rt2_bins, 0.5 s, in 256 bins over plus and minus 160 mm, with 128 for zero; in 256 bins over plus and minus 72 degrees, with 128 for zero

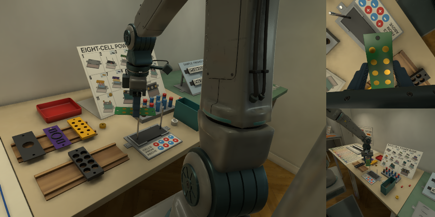R 440 -51 948, -1 0 -100, -88 47 0, 48. Camera -66 250 1282, 68 -55 -48, -58 -81 12

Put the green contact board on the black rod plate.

0 135 93 126 129 128 163 167
